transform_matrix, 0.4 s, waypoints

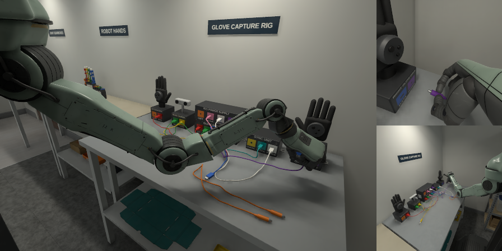R 649 -559 66, 39 -1 -92, -4 -100 0, 0, tips 23 42 129, 28 65 131, 8 54 76, -13 52 67. Base. Camera -71 -559 467, 74 53 -40, 59 -81 1
matrix: 0.922 -0.043 0.386 0.649 -0.041 -0.999 -0.013 -0.559 0.386 -0.004 -0.922 0.066; gripper: 0.000; thumb: 0.023 0.042 0.129; index: 0.028 0.065 0.131; middle: 0.008 0.054 0.076; ring: -0.013 0.052 0.067
base: 0.000 0.000 0.000

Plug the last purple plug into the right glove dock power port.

matrix: 0.921 -0.054 0.385 0.687 -0.048 -0.999 -0.025 -0.587 0.385 0.004 -0.923 0.036; thumb: 0.026 0.063 0.118; index: 0.029 0.045 0.117; ring: -0.013 0.051 0.067
